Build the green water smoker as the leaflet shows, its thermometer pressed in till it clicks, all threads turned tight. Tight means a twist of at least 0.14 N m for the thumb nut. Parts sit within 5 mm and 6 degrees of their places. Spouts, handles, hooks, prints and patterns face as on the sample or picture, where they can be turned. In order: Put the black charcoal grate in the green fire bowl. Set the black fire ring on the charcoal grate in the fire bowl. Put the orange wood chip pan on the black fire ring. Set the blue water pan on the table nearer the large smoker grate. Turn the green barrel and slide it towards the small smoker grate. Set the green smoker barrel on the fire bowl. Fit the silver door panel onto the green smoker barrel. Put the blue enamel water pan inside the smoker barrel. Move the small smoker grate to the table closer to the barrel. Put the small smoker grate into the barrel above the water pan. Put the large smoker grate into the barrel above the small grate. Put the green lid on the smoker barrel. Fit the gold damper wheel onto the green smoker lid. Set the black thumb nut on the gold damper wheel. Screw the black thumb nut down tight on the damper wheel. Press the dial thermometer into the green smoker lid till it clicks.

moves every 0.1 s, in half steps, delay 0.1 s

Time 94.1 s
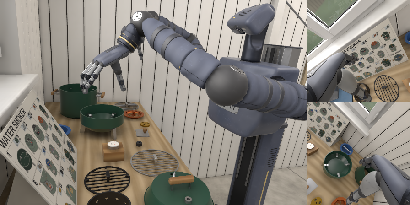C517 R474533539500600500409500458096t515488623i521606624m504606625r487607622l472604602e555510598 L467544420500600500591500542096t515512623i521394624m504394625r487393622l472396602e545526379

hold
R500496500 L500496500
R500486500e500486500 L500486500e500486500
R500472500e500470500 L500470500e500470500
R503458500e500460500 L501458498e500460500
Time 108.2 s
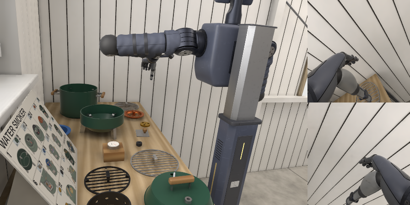C517 R588564640486594530460467585096t515488623i521606624m504606625r487607622l472604602e665578589 L498563608492594533522534408096t515512623i521394624m504394625r487393622l472396602e454519508

B501500517
B503500526
L496504505 B504500535
R497500500 B505500542
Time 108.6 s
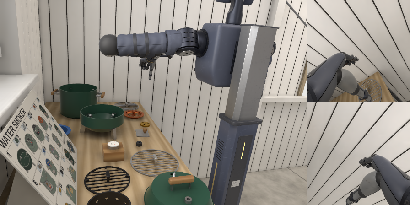C517 R581563639484594530455466583096t515488623i521606624m504606625r487607622l472604602e659578594 L493563602490594533528534410096t515512623i521394624m504394625r487393622l472396602e454519498

B505500549
R500498497 L501498496 B506500556
B507501562
R499500502500498500500 B507501567
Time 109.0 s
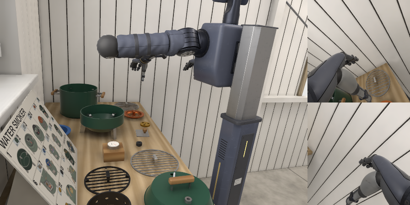C517 R564563637480594528445466576096t515488623i521606624m504606625r487607622l472604602e648579603 L482563589486594531539534415096t515512623i521394624m504394625r487393622l472396602e457518484

R497500500 L497500500 B508501571
B508501575
B509501579
B509501581
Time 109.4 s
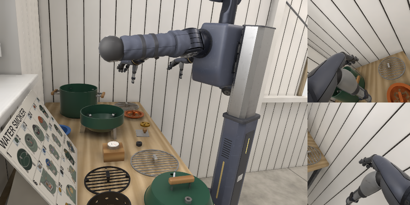C517 R537563631474594522429466562096t515488623i521606624m504606625r487607622l472604602e627578616 L467563566479594527557534425096t515512623i521394624m504394625r487393622l472396602e466518458

B509501581
B509501581
L501500498 B509501581
B508501579
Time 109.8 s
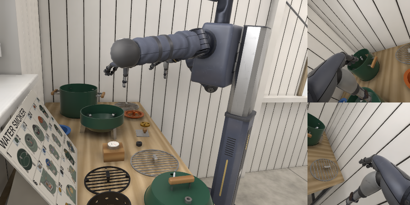C517 R508563617470594515416466543096t515488623i521606624m504606625r487607622l472604602e600578624 L457563537473594521573534441096t515512623i521394624m504394625r487393622l472396602e482518431

B508501577
B508501573
B508501569
B507501564
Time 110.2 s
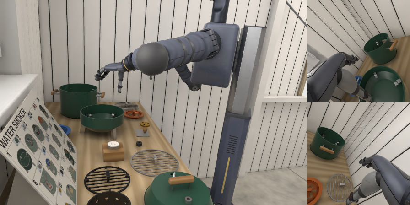C517 R485563597467594508409466522096t515488623i521606624m504606625r487607622l472604602e572578626 L454563507469594515585534460096t515512623i521394624m504394625r487393622l472396602e504518410

B506501558
L502500501 B505501552
B505501545
R502500501 L500500503 B504501538
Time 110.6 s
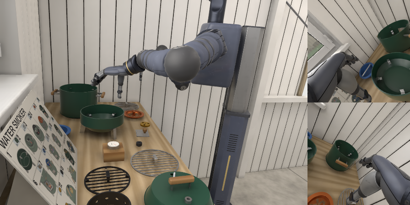C517 R470563577466594501406466503096t515488623i521606624m504606625r487607622l472604602e548578622 L457563483467594508591534478096t515512623i521394624m504394625r487393622l472396602e527518397

B503501529
R500500503 B502501521
L502498501 B502501513
R502500504500502500500 L500498503
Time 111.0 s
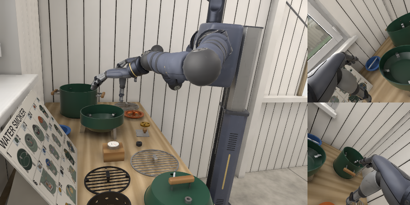C517 R465563569466594498406466496096t515488623i521606624m504606625r487607622l472604602e541578620 L460563474466594506593534485096t515512623i521394624m504394625r487393622l472396602e533518394

hold
hold
hold
hold
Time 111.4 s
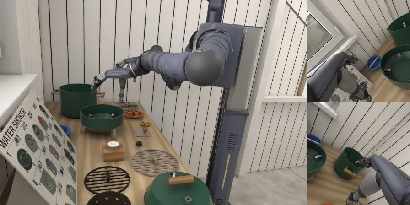C517 R465563568466594498406466496096t515488623i521606624m504606625r487607622l472604602e540578619 L460563473466594505593534486096t515512623i521394624m504394625r487393622l472396602e534519394

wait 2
B500500500
Lr500502501
Li501500500m501500500r500525500l501510505
Li502500500m502500500r501555484l504540505
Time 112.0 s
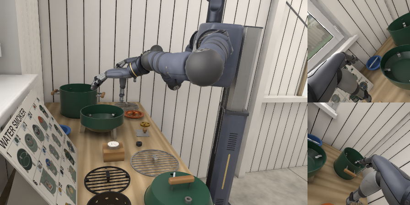C517 R465563568466594498406466496096t515488623i521606624m504606625r487607622l472604602e541578619 L460563473466594505593534486096t515512623i521394624m504394625r487394622l472396602e534519394

Li502500500r502558458l507561483
Lr502535448l506549456
Lr501510464l503521457
hold
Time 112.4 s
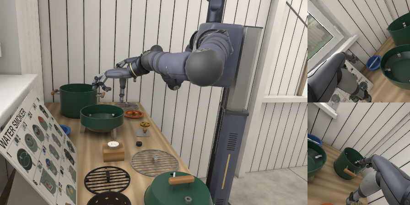C517 R465563568466594498406466496096t515488623i521606624m504606625r487607622l472604602e541578619 L460563473466594505593534486096t515512623i523394624m506394625r490460574l479462575e534519394

Ll500499492
Ll500499497
Rr500498500 Ll500500498
Ri501500500m501500500r500475500l501490505
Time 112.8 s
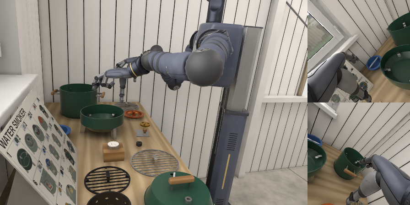C517 R465563568466594498406466496096t515488623i521606624m504606625r487607622l472604602e541578619 L460563473466594505593534486096t515512623i523394624m506394625r490460567l478461561e534519394

Ri502500500m502500500r501445484l504460505
Ri502500500r502442458l507439483
Rr502465448l506451456
Rr501489468l503479457
